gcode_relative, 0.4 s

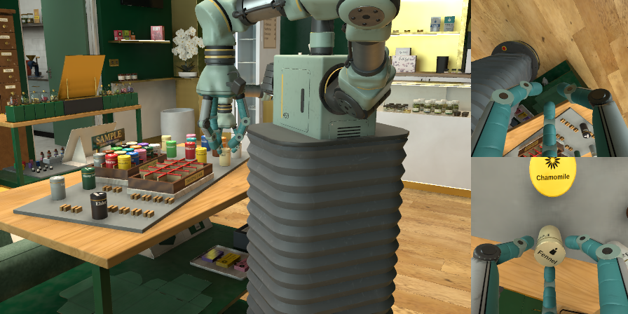R 102 -575 78, 0 0 -100, -83 -56 0, 51, tips 0 -33 146, 29 17 146, -29 17 146. L 398 254 291, 0 0 -100, 85 53 0, 26, tips 0 21 147, 18 -10 147, -18 -11 147. Base. Camera 685 1097 470, -34 -91 -23, -94 35 0

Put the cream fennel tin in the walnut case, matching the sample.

T1 G91 G1 X0.0 Y0.0 Z0.0 A0.0 B0.0 C0.0 S25.4
T1 M100 (thumb) 0.0 5.1 0.1
T1 M100 (index) -4.9 -2.3 -0.4
T1 M100 (middle) 5.4 -2.9 -0.4
T2 G91 G1 X0.0 Y0.0 Z0.0 A0.0 B0.0 C0.0 S25.7
